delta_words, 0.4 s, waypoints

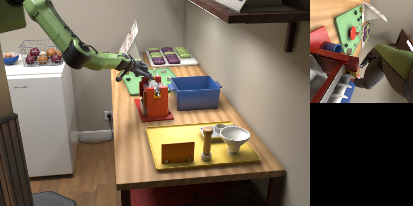R -25 586 1670, 84 52 15, -18 0 98, 21, tips 15 22 124, 15 72 125, 6 45 70, -10 40 63. Base. Camera 763, 0 40 91, 100 1 0

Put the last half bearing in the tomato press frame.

R up 25 tipleft 1 open 1t500500500i500500500m500499505r500500503 B500500500
